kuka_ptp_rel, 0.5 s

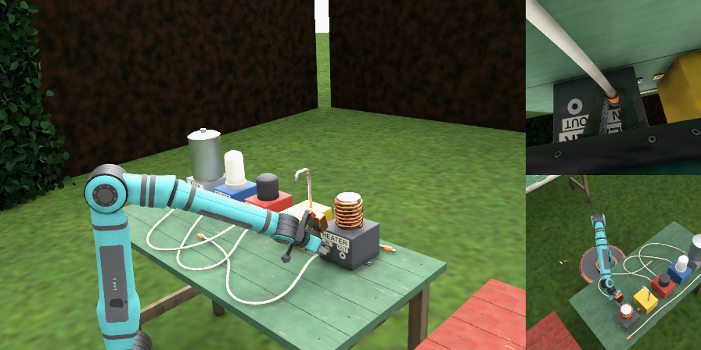R joints 43 -1 118 52 30 -71, 623 -401 60, 74 -14 -66, 18 98 0, 16. Camera -646 -1195 882, 73 59 -33, 61 -79 -7

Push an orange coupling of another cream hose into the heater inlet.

PTP_REL {A1 -1.00, A2 1.49, A3 -1.52, A4 -0.71, A5 -0.66, A6 1.29}
GRIP(0.0)
